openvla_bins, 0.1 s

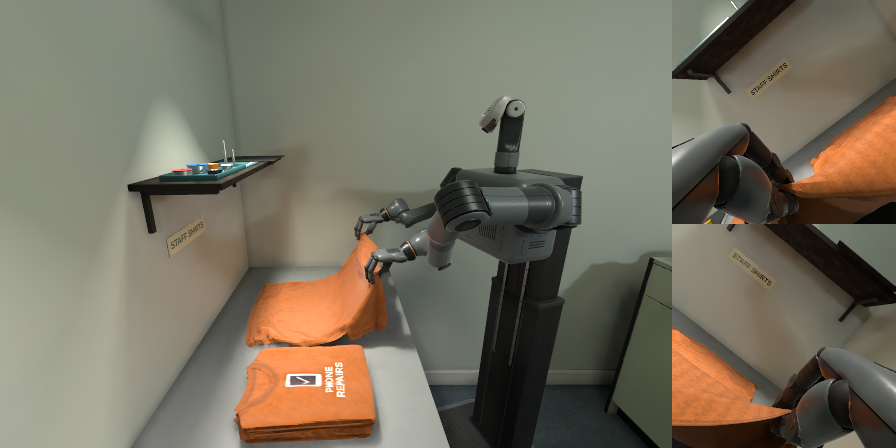R 110 60 1416, -41 88 25, -91 -39 -14, 0, tips 16 40 124, 24 53 125, 6 51 126, -13 48 121. L 123 179 1053, -40 88 26, 91 38 14, 0, tips 16 -38 124, 24 -52 125, 6 -53 126, -13 -47 121. Base. Camera 722, -2 -96 -29

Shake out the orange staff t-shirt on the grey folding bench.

128 128 128 128 128 128 0 128 128 128 128 128 128 128 128 128 128 128 128 128 128 128 128 128 128 0 128 128 128 128 128 128 128 128 128 128 128 128 128 128 128
